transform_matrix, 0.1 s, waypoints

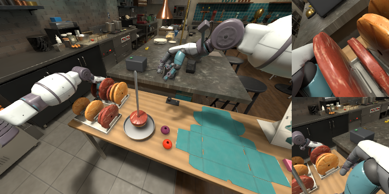R 665 -28 386, -24 52 -82, 90 43 0, 30, tips 21 23 153, 22 93 155, 9 54 93. L 882 433 76, 1 3 -100, -95 31 0, 119, tips 21 17 150, 29 -127 154, 6 -134 152. Base. Head 6 41. Camera 223 9 620, 75 8 -66, 10 -99 0
right matrix: -0.351 0.905 -0.241 0.665 0.741 0.426 0.519 -0.028 0.572 0.003 -0.820 0.386; gripper: 0.030; thumb: 0.021 0.023 0.153; index: 0.022 0.093 0.155; middle: 0.009 0.054 0.093
left matrix: -0.309 -0.951 0.011 0.882 -0.950 0.309 0.031 0.433 -0.033 -0.001 -0.999 0.076; gripper: 0.119; thumb: 0.021 0.017 0.150; index: 0.029 -0.127 0.154; middle: 0.006 -0.134 0.152
base: 0.000 0.000 0.000
head: 0.101 0.720

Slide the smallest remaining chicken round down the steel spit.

right matrix: -0.362 0.900 -0.242 0.666 0.744 0.435 0.507 -0.028 0.561 0.003 -0.828 0.462
left matrix: -0.309 -0.951 0.012 0.882 -0.950 0.309 0.032 0.433 -0.034 -0.001 -0.999 0.074; gripper: 0.111; thumb: 0.021 0.011 0.152; index: 0.029 -0.128 0.154; middle: 0.006 -0.121 0.154
head: 0.103 0.720
